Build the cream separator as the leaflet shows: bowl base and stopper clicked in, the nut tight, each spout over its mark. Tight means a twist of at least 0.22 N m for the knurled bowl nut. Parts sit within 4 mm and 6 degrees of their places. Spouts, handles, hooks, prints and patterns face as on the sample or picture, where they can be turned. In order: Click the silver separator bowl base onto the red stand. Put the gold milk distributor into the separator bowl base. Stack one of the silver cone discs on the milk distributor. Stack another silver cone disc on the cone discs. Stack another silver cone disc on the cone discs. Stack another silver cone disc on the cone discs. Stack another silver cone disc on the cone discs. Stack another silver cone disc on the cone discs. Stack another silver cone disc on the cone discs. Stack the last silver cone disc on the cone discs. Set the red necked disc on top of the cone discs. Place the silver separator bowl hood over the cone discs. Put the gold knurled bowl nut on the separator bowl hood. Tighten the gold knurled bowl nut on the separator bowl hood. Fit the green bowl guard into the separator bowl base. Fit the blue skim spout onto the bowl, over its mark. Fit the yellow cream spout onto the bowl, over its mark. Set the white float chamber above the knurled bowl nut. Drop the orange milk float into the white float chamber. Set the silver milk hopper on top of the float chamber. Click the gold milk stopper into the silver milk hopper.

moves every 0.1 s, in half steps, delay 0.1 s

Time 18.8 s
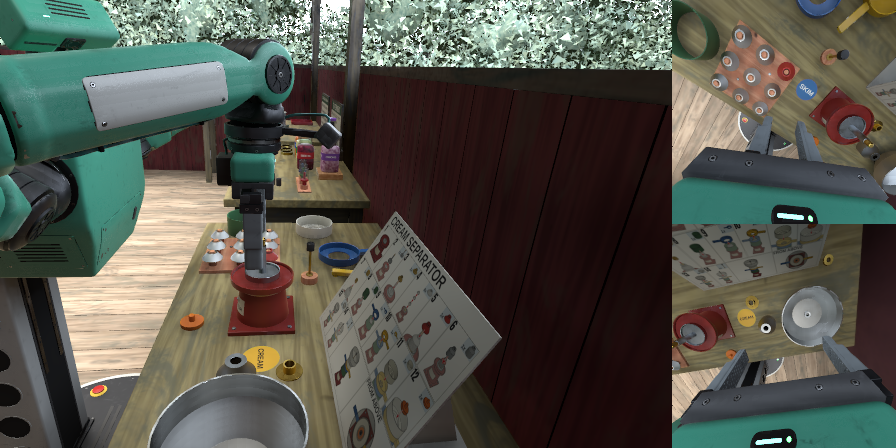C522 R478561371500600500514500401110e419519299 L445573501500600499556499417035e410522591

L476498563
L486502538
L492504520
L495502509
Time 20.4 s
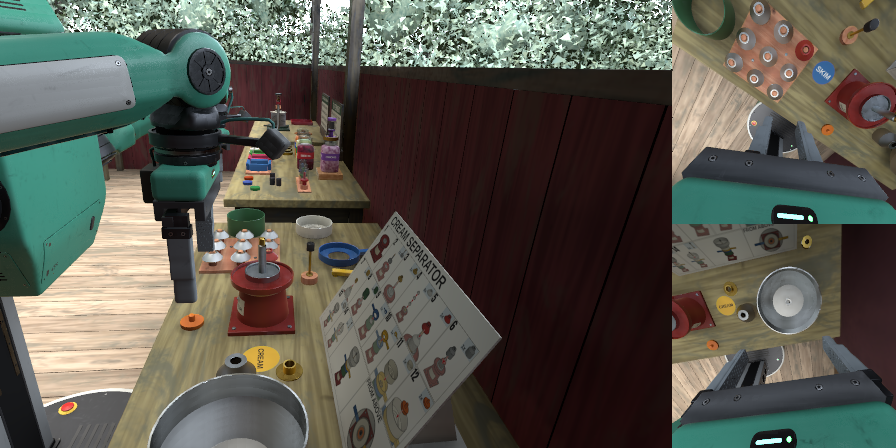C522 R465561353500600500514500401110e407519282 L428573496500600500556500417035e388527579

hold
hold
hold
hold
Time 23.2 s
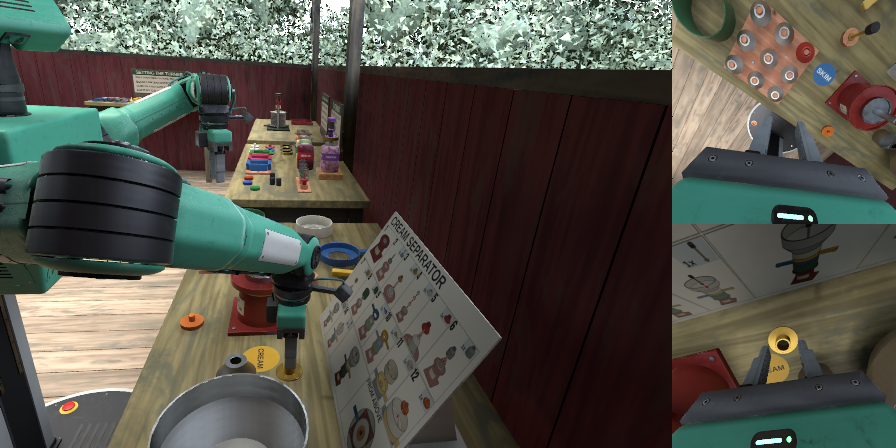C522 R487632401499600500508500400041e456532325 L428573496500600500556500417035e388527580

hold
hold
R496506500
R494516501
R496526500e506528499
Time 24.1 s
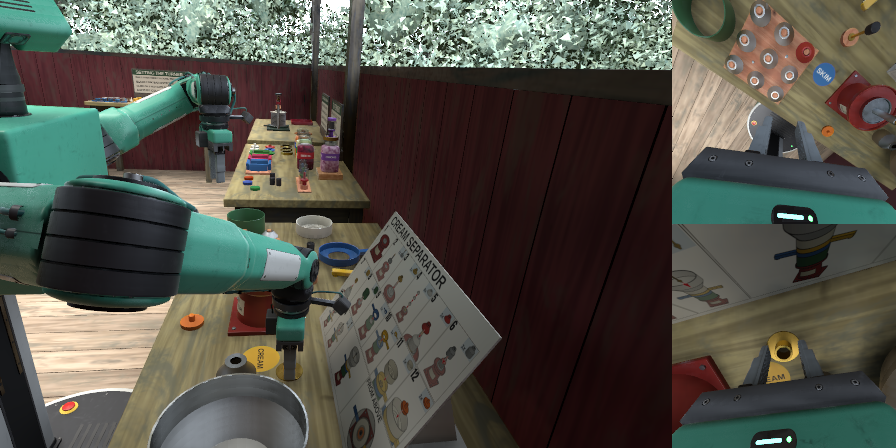C522 R486639401500600500507500400041e458539324 L428573496500600500556500417035e388527580

hold
L497498499
hold
R498500501500500500481
hold
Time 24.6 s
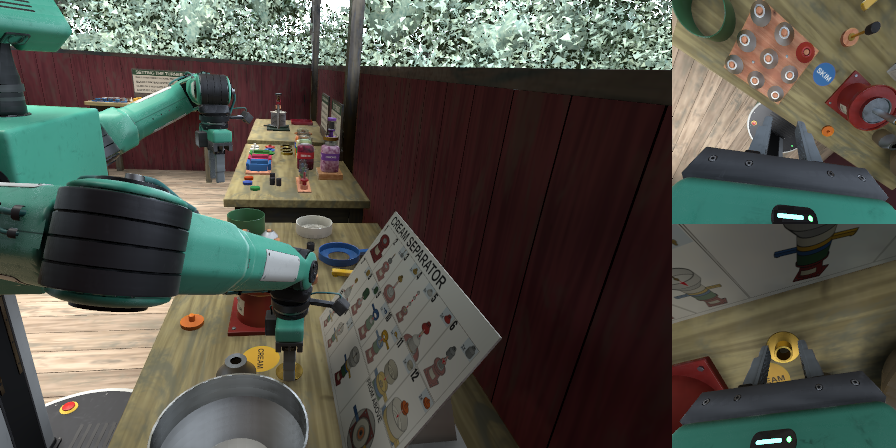C522 R486639401500600500507500400037e458539325 L428573496500600500556500417035e388527580

hold
R499498498
hold
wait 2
R497484499 L503510501500500500535
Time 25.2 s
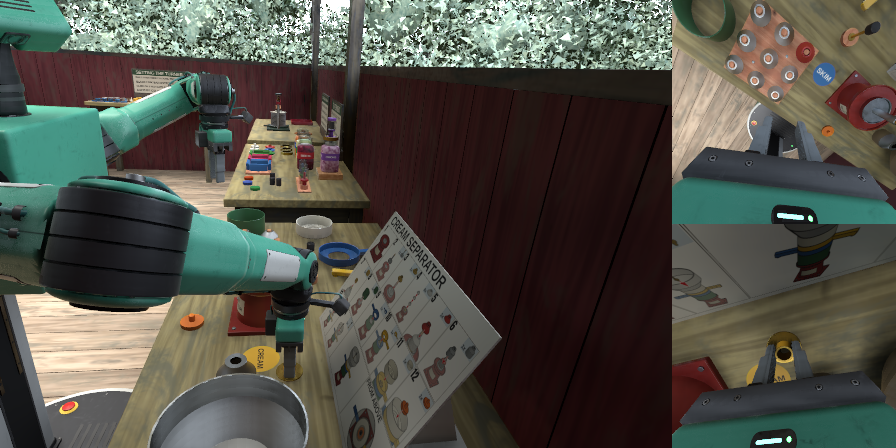C522 R486639401500600499507499400024e458539325 L428573496500600500556500417035e388527580

R496464502 L506528504500498500500
R489434514 L514554506500494500500
R481412525 L521578510500490500500
R476400537 L524592513500484500500
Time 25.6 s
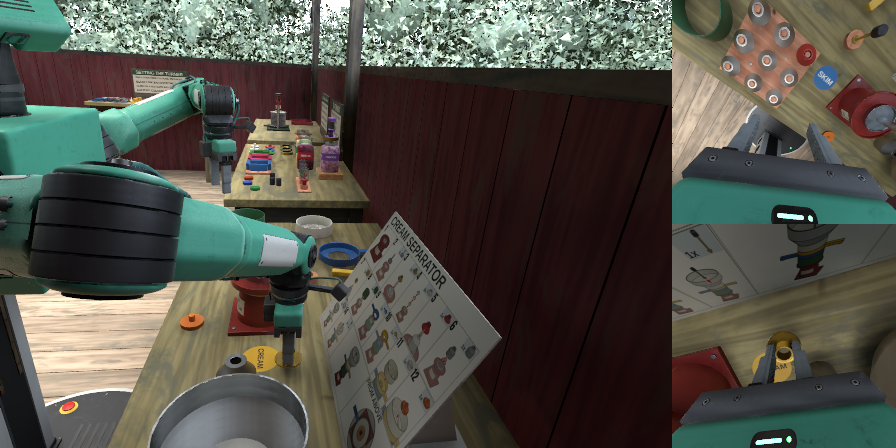C522 R484627403500600500507500400024e456533324 L431584498500600500559500420070e389531580

R473394545e494444519 L527600514499482498500e513540503
R469398551e496444529 L526602512501480497500e514538502
R468400556e497446535 L523604511502480499500e518540500
R466404562e498452541 L518602509500482500500e521540498
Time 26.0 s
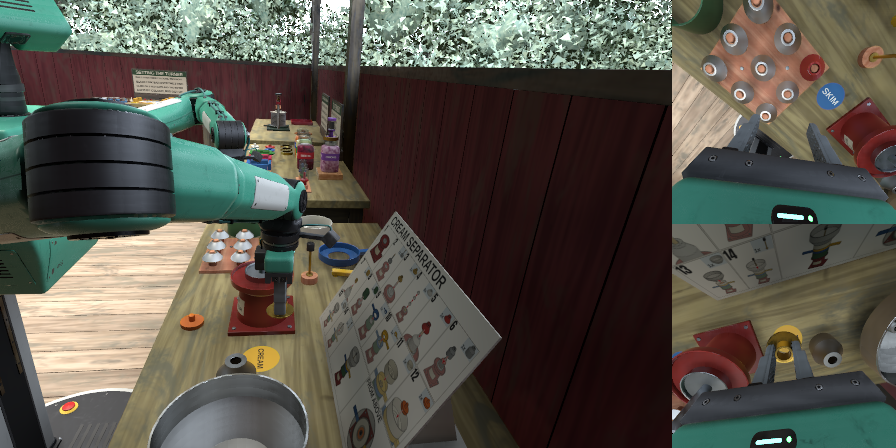C522 R478606414500600500507499400024e455522329 L437606500500600500570500429070e392540581

R466408566e499450547 L514592506499484498500
R465412573 L509570505499490498500
R465420578 L504546503
R466436584 L500526500
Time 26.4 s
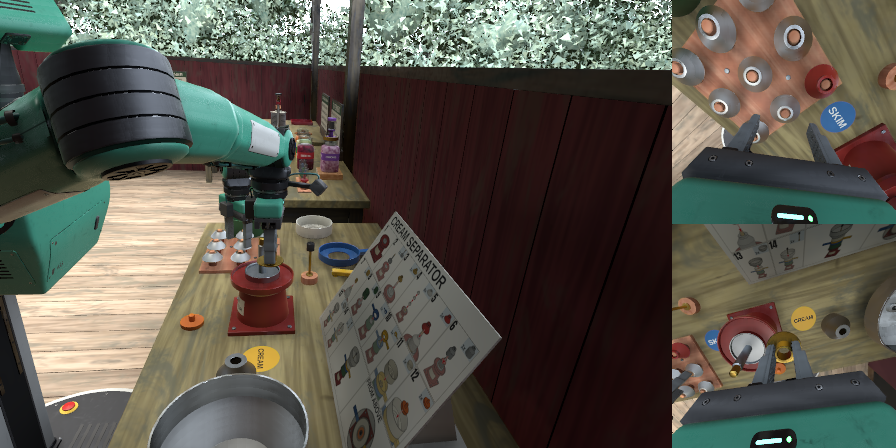C522 R472588429500600499507499400024e455512340 L440621502500600499575500434070e395546581

R468456585e506474575 L499514498
R474484569e508486565
R485508546e509500545 L499500498502498499500
R493516521
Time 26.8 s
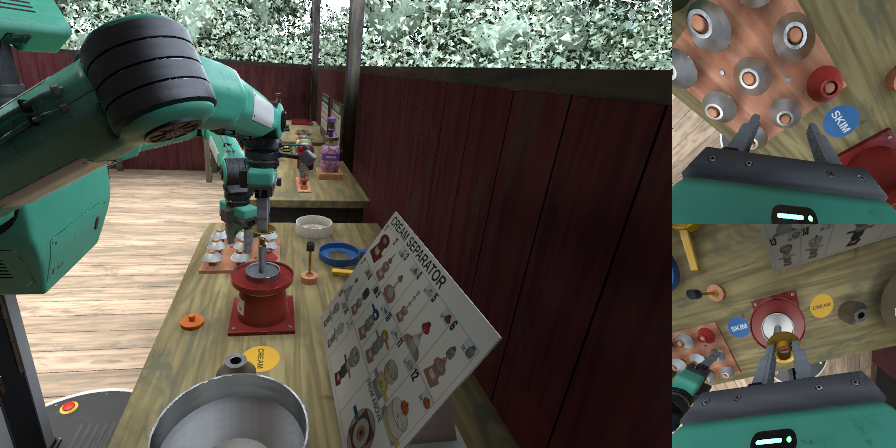C522 R467584444500600499507499400024e456508354 L440623502500600500576500435070e395547580

R498514505502500499500 L498498496500500500500
R499506498
hold
hold
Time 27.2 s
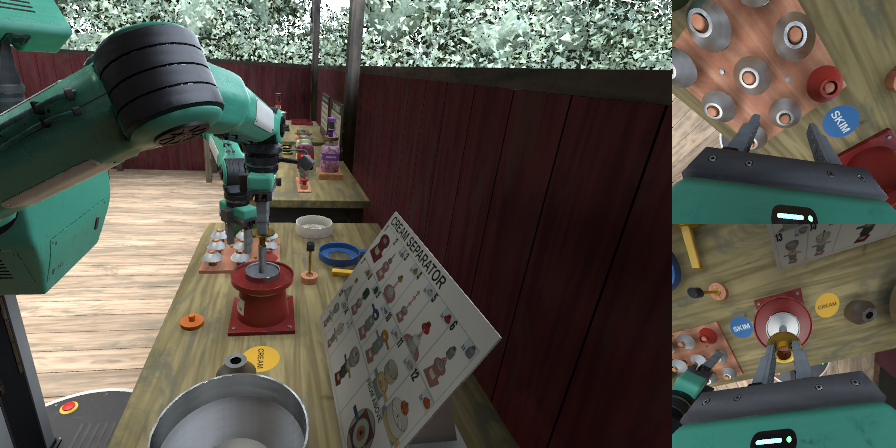C522 R466586445500600500507500400024e456509355 L440623502500600500576500435070e395547580

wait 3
R498500496 L500498496
hold
R500498496
hold
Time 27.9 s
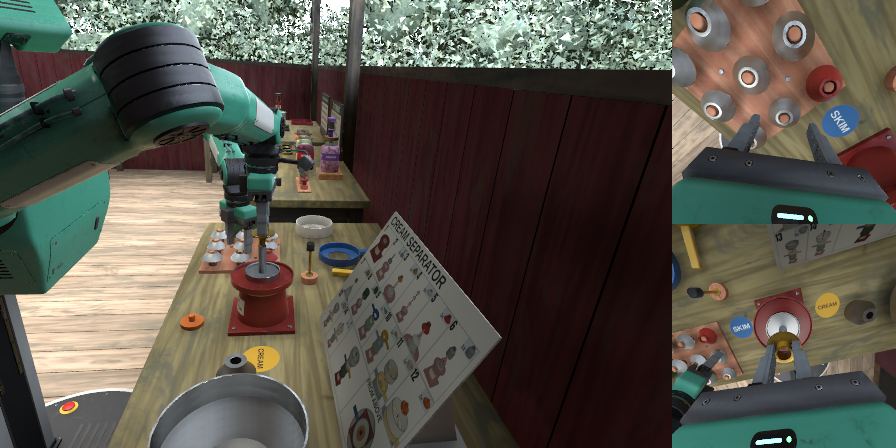C522 R467586444500600500507500400024e457509354 L440623501500600500576500435070e395547580

hold
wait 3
R494506501 L500508500
R492514502 L501520502
R494522501 L499534503
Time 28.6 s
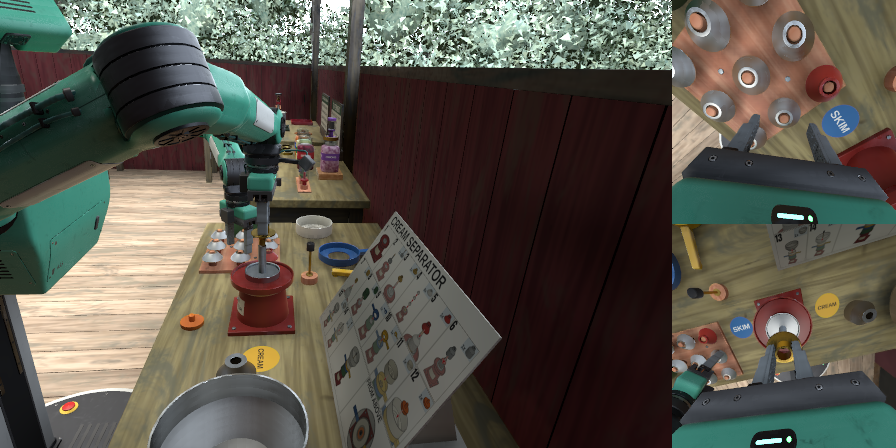C522 R466587445500600500507500400024e457510355 L440625501500600500576500435070e396548580

R497528499 L498538501
R496534497 L499530498
R496540497 L499516498
R499544498 L499506498
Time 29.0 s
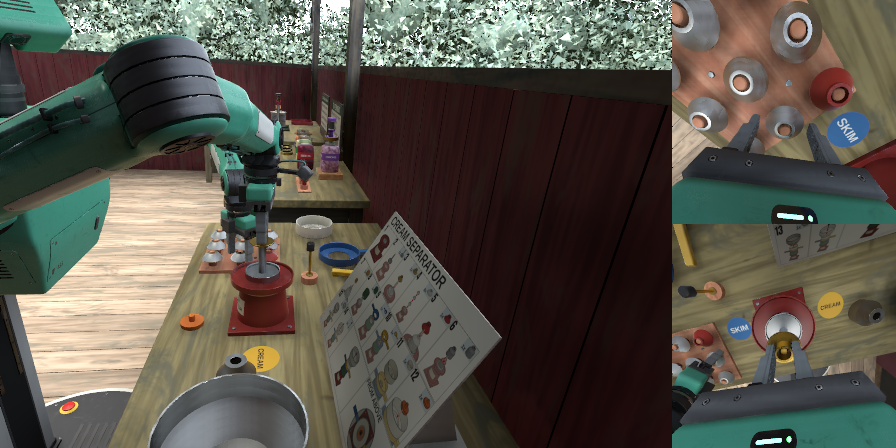C522 R466594445500600500507500400024e459513356 L440632502500600500576500435070e397551580

R499544498e511520508
R499544498e509518509
R499542498e509520509
R499536498
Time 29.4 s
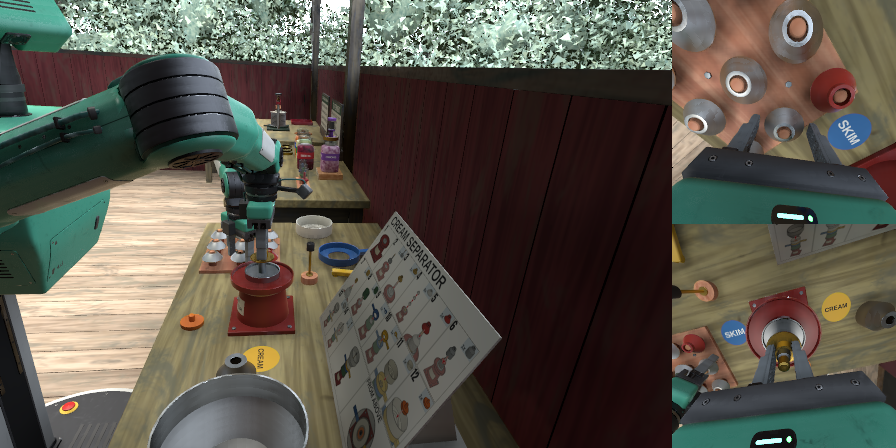C522 R466605445500600500507500400024e461517358 L440632502500600500576500435070e397551580

R499528498
R497520499
R499514498
hold
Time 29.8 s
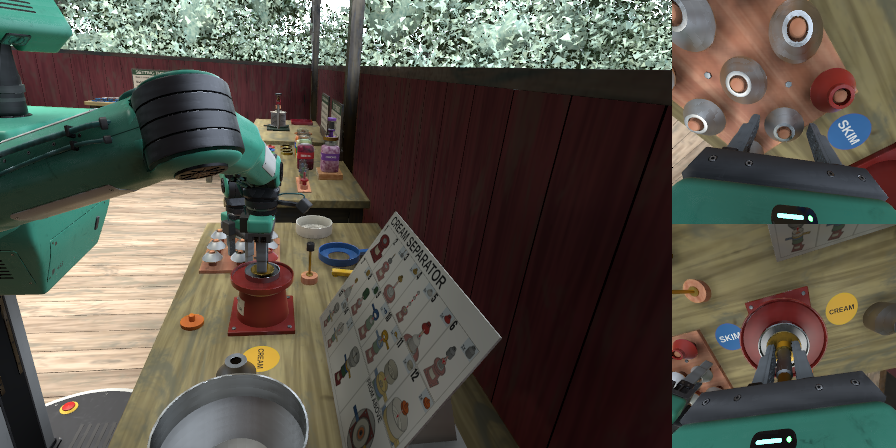C522 R466610445500600500507500400024e462520359 L440632502500600500576500435070e397551580

hold
hold
R498498496500500500517 L499498498502500499482
hold
hold
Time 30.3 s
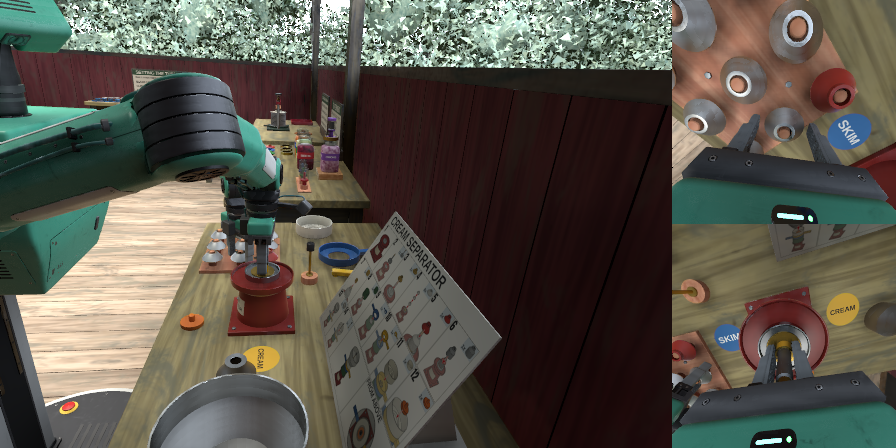C522 R466610445500600500507500400040e462520358 L440632502500600500576500435057e397551580

R497498499
hold
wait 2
R499486498 L497484499
R499468498 L498468496e498484501
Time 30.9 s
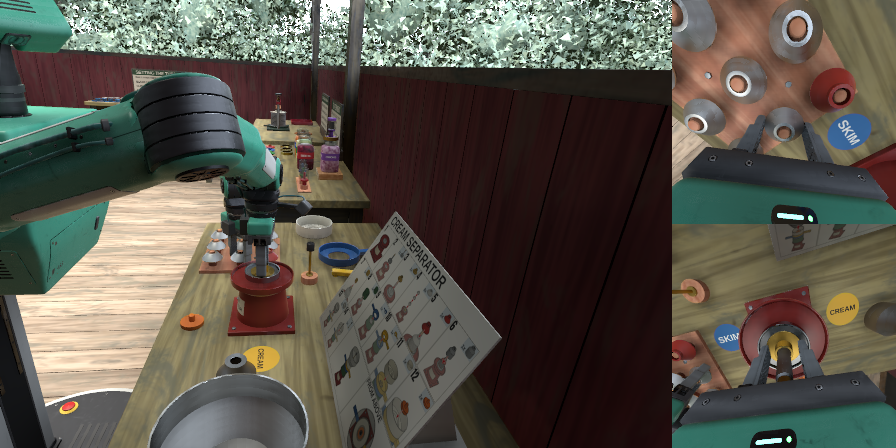C522 R466608445500600500507500400041e462520358 L440631502500600500576500435055e397551580

R498440496 L502446495e501470497
R497418490 L507432488
R496404479 L518420473
R496402464e472460453 L531414458
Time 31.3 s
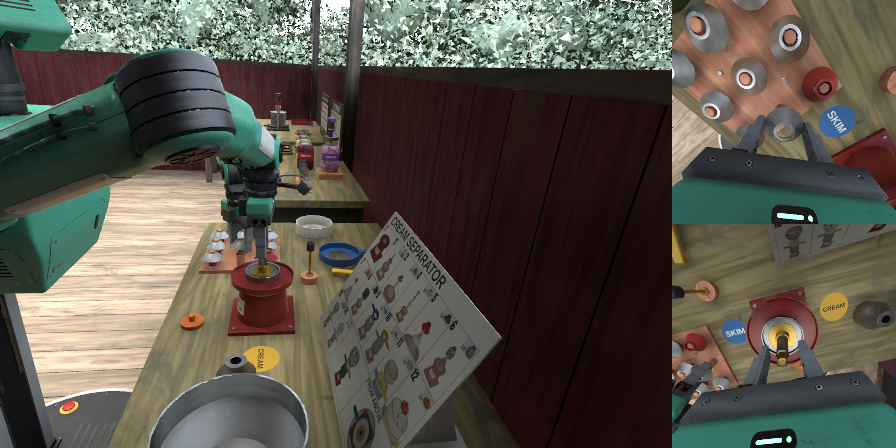C522 R466594443500600500507500400041e458513354 L442619500501600500576500435055e398545579

R498416441e468466435 L541412444
R498438419e468478418 L543416434
R498464401e468496404 L543420425
R498486392e468508400 L543428421
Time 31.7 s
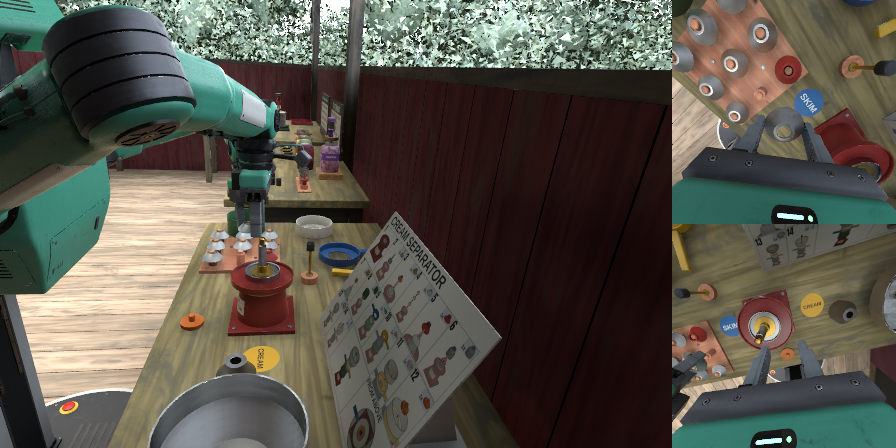C522 R466580428500600500507500400041e451507338 L451601487500600500576500435055e410535569

R497502390e465518399 L542436414
R497510390e462524401 L541442411
R498514392e458530402 L536450406
R498516392e454534407 L533458404
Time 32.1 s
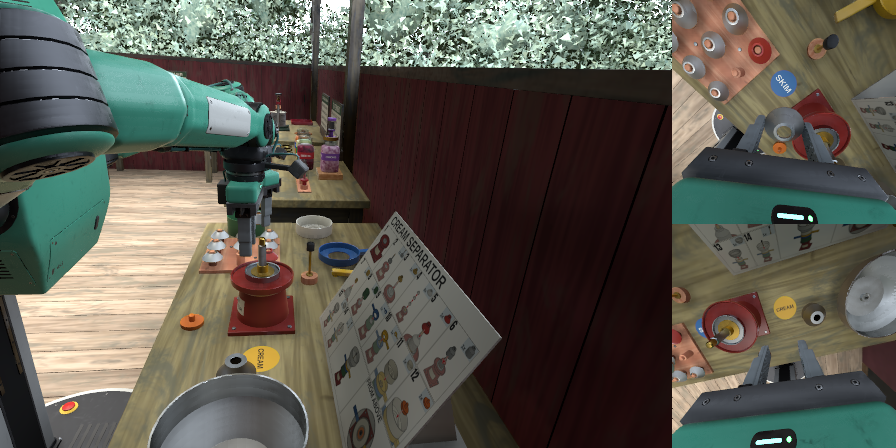C522 R466582405500600500507500400041e443512316 L460589469500600500576500435055e424527554

R497516394e450538409 L529468401
R497516394e445542411 L525480401
R498514396e441544417 L516492419
R496512402e439540427 L507502443
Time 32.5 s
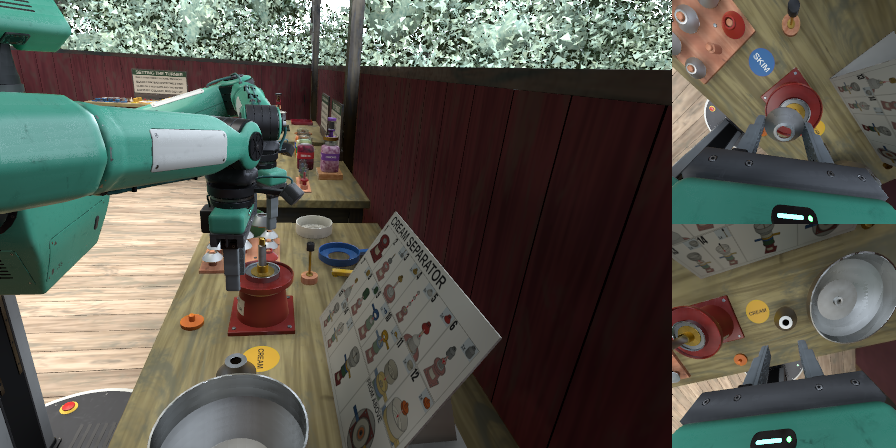C522 R466586383500600500507500400041e431520297 L465585449500600501576501435055e435524536

R496506424e450532444 L503506470
R497502448e467526465 L500506487
R499504471e482514482 L498504496
R499504485
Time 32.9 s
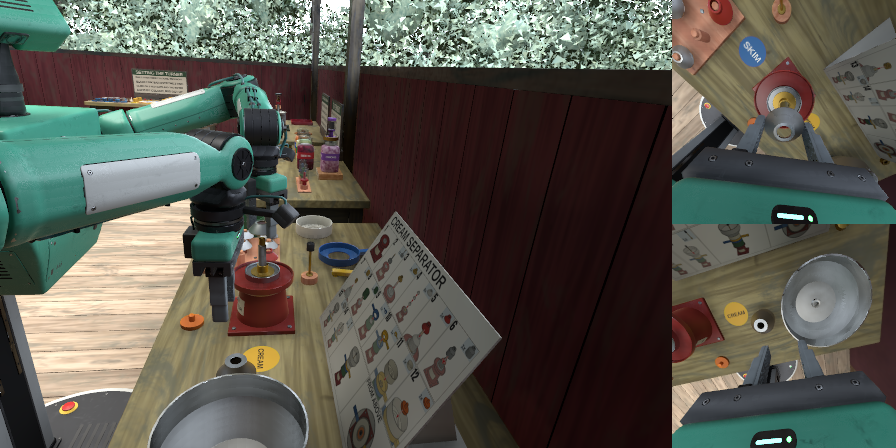C522 R465587370500600500507500400041e423526288 L466586444500600500576500435055e437524532

R497502495 L498500501
hold
hold
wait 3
R498496505 L498498505
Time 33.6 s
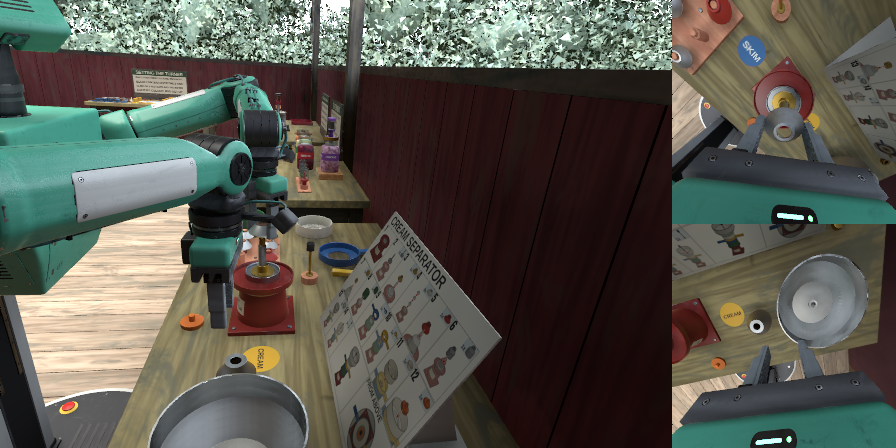C522 R465588369500600500507500400041e422526287 L466586444500600500576500434055e437524532

L496498506
hold
hold
hold
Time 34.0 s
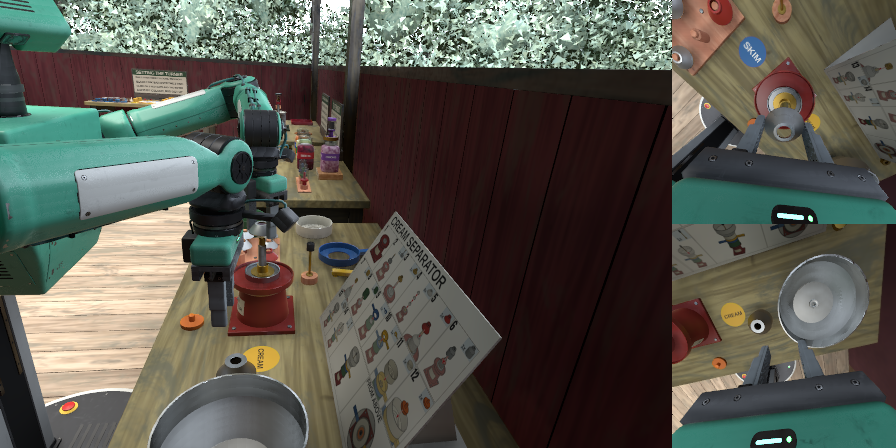C522 R465588370500600500507500400041e422526288 L466586444500600500576500435055e437524532

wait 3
L498510501
L497524499
L497542499
L498552501e508522498
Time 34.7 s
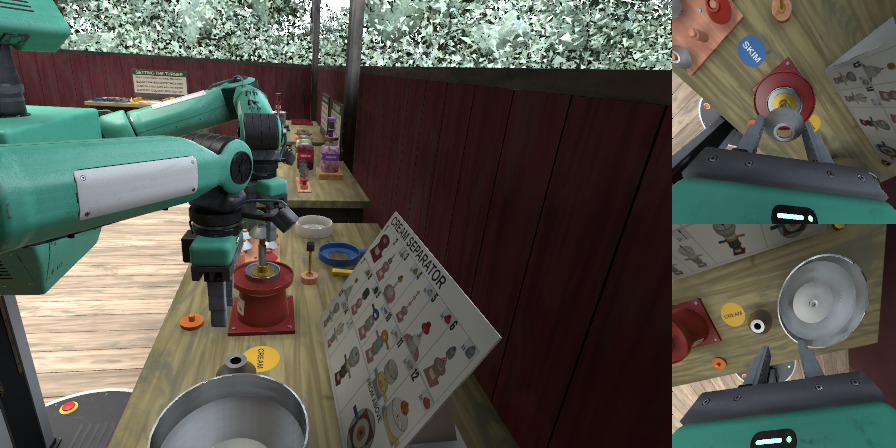C522 R465588370500600500507500400041e422526288 L466591444500600500576500434055e438527532

L499558503
L496556502
L496552502
L498544501
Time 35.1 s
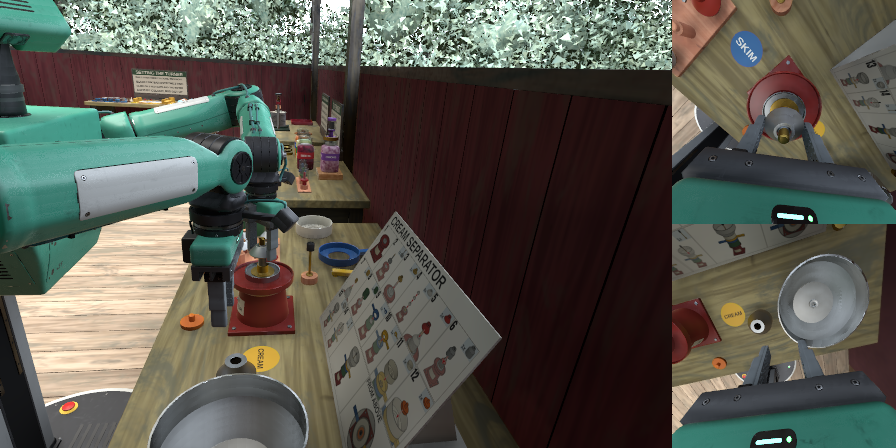C522 R465588370500600500507500400041e422526288 L466602444500600500576500435055e439532532

L498532501
L498518501
L496508502
hold
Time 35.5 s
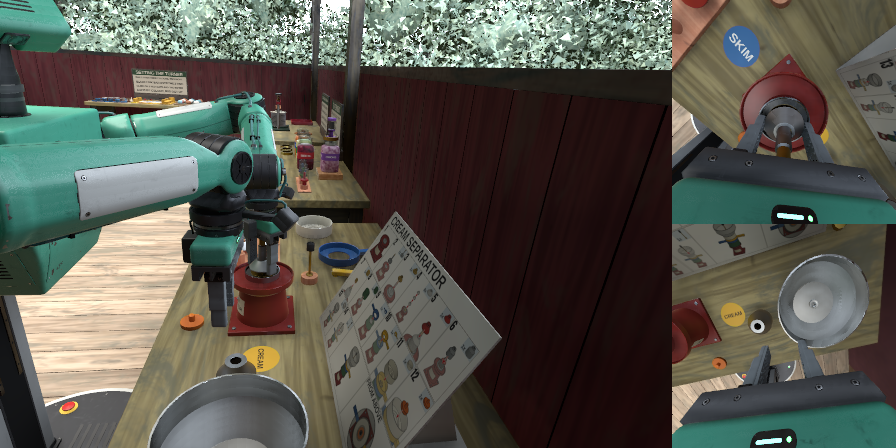C522 R465588370500600500507500400041e422526288 L466608444500600500576500435055e440535531

hold
hold
L498498501500500500515
hold
hold
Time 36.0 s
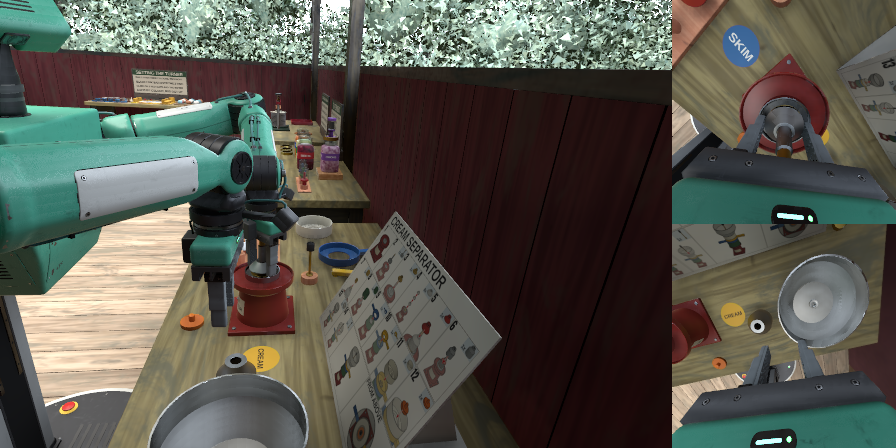C522 R465588370500600500507500400041e422526288 L466608444500600500576500435070e440535531

hold
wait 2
L497484504
L497464504
L498434505e489464505
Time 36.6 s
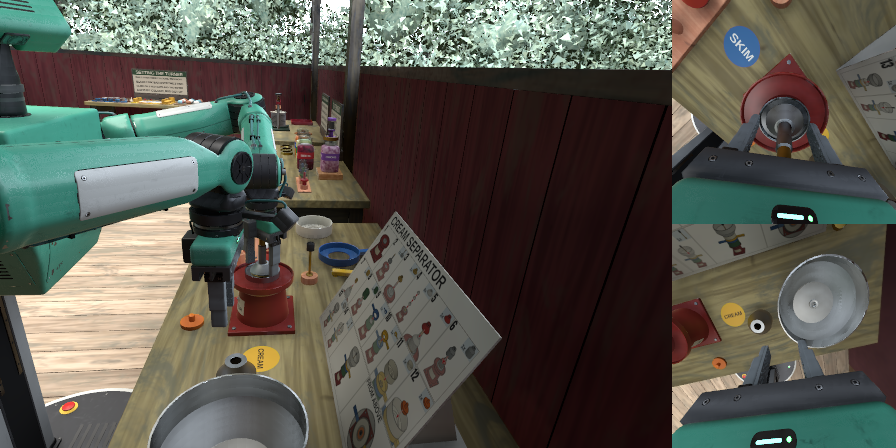C522 R465588370500600500507500400041e422526288 L466605444500600500576500435070e440534532

R496498502 L497412513e483454511
L495400529e472450525
L489406550
L479430575
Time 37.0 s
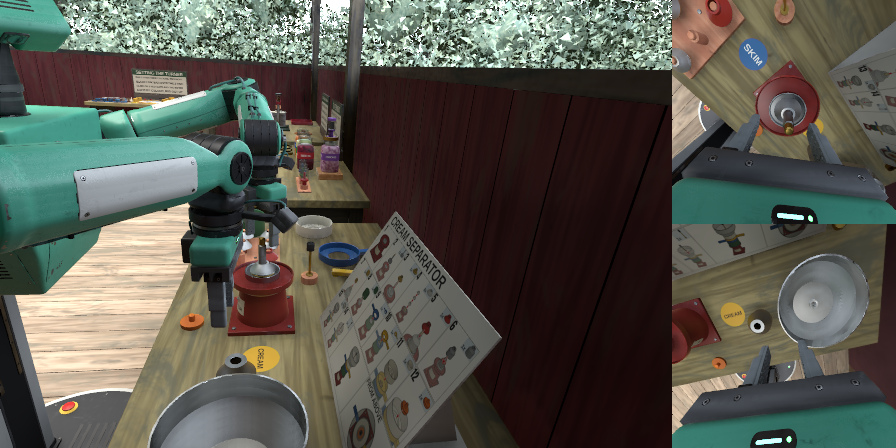C522 R465588370500600500507500400041e422526288 L465586450500600500576500434070e434524537

L470460593
L460496600
L450520598
L442540591e436528583
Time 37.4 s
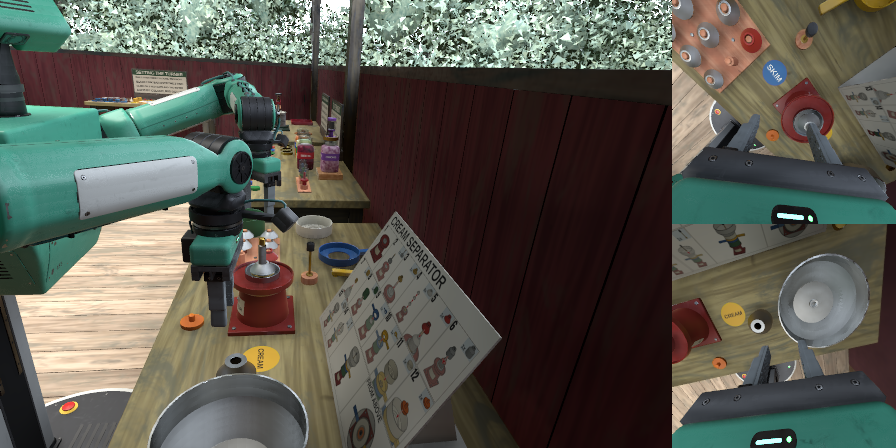C522 R465588370500600500507500400041e422526288 L457584469500600500576500434070e422525555

L441552583e436530574
L437560576
L435566568
L434570560
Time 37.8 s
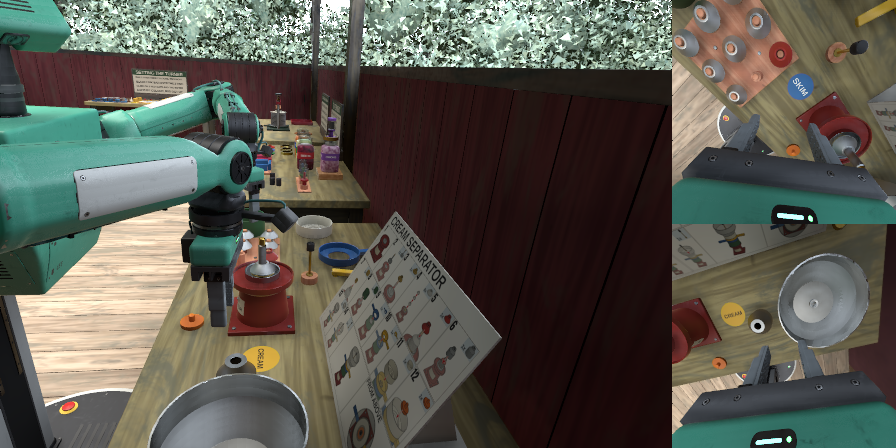C522 R465588370500600500507500400041e422526288 L445596485500600500576500435070e408533570

L431574554
L428576549
L429578542e442540540
L432578534
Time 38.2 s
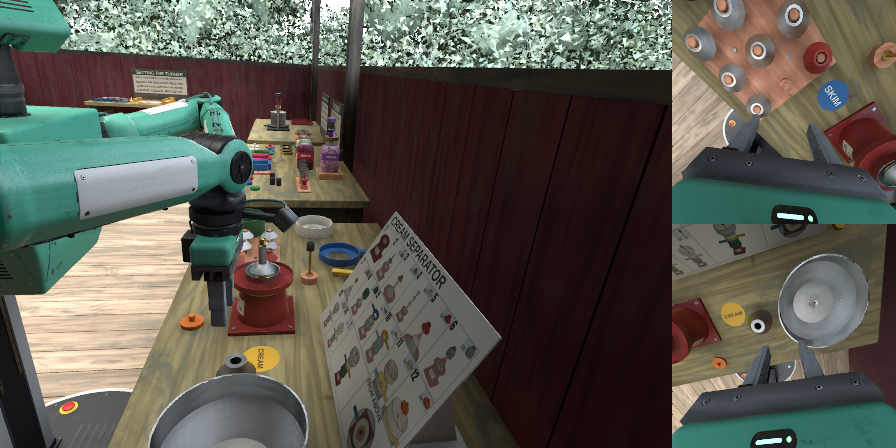C522 R465588370500600500507500400041e422526288 L430612496500600500576500435070e395542580

L437576527
L455564518
L477550507
L490542503
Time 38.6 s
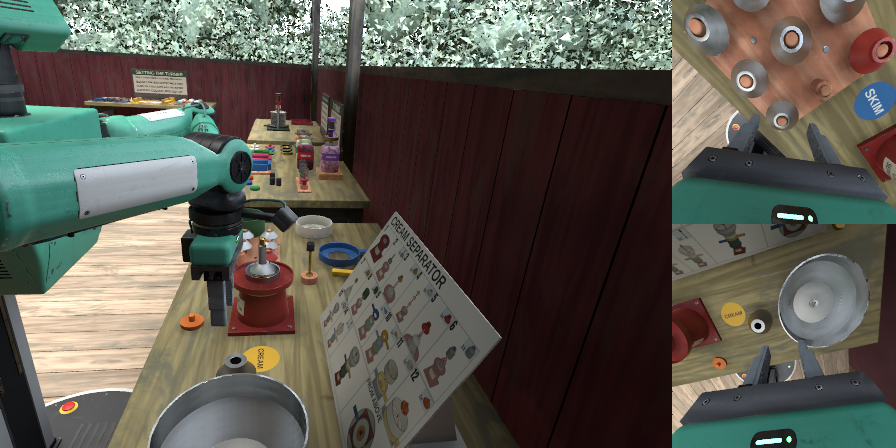C522 R465588370500600500507500400041e422526288 L421626499500600500576500435070e389550584

L496536500
L498526501
L500514500
L500506500
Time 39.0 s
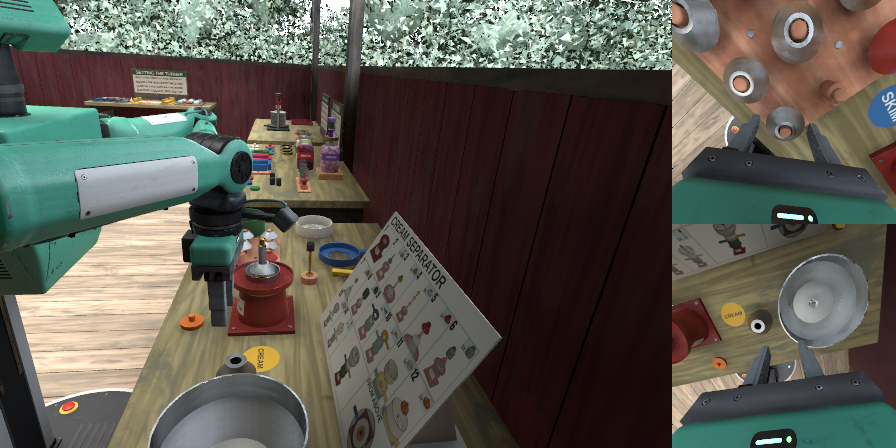C522 R465588370500600500507500400041e422526288 L421632500500600500576500435070e389553583

hold
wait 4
L499498498
hold
L499498498
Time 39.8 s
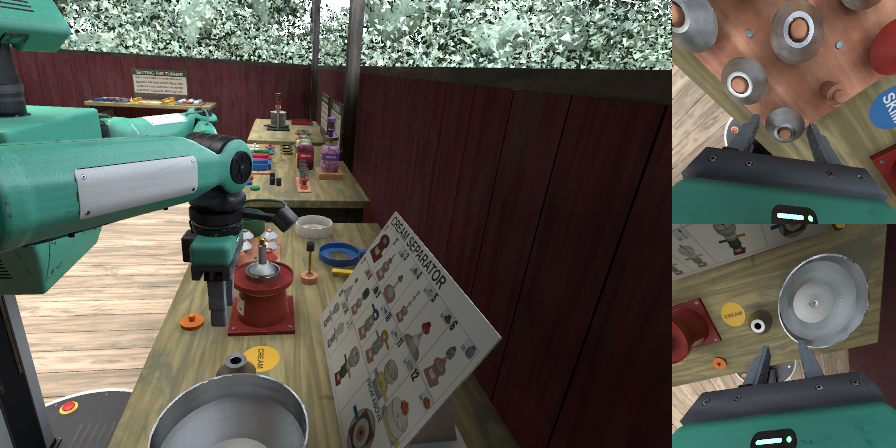C522 R465588370500600500507500400041e422526288 L421632499500600500576500435070e390553583

hold
hold
L498498501500500500482
hold
hold
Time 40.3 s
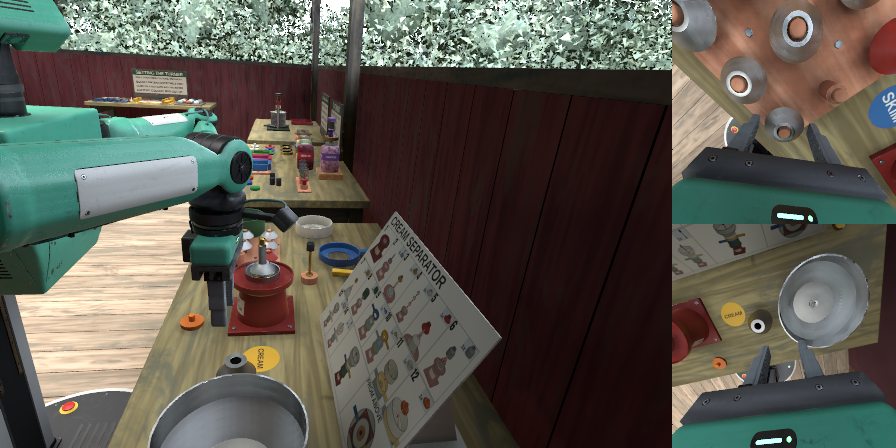C522 R465588370500600500507500400041e422526288 L421632499500600500576500435055e390553583

hold
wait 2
L499484498
L499470498
L501456497e498474501
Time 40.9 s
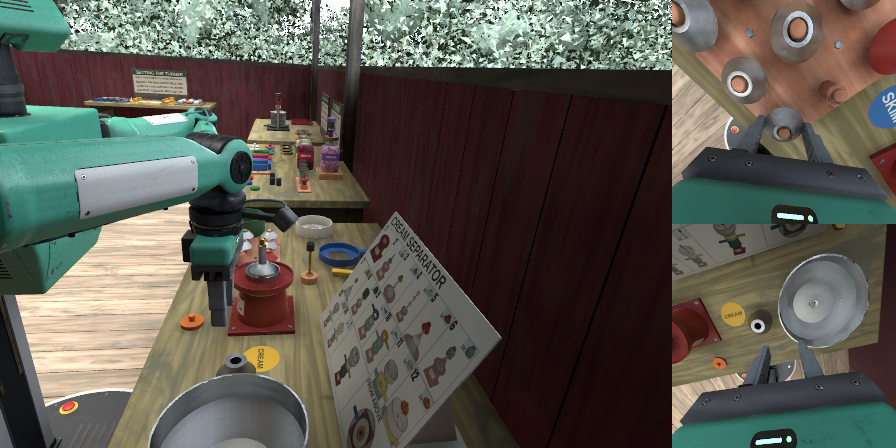C522 R465588370500600500507500400041e422526288 L421629499500600500576500435055e389552583

L506450495
L524442481
L544436467
L560430455
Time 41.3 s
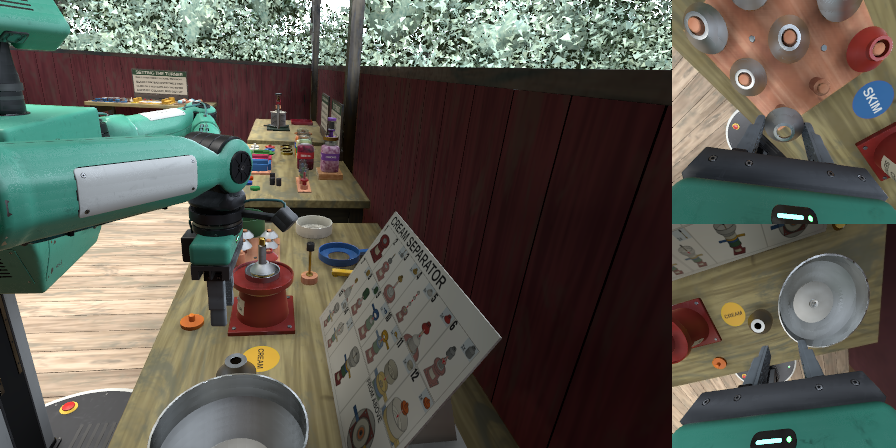C522 R465588370500600500507500400041e422526288 L426618496500600500576500435055e394546581

L566430445e574454452
L566430439e575452445
L563432433e574456439
L562436431e571462436
